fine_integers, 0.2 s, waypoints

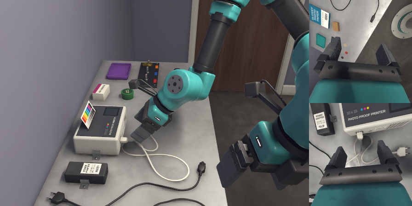R 619 -418 87, 55 -34 -77, -53 -85 0, 82. L 623 16 278, 18 -35 -92, -93 25 -28, 94. Camera 933 255 638, -40 -74 -53, -88 47 1
61870,-41828,8664,26844,-7665,9755,8231,62295,1603,27826,17793,-24323,6125,9400

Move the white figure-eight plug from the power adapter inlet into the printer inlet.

59387,-40241,12195,26841,-7660,9731,9281,62292,1600,27828,17797,-24327,6127,9400
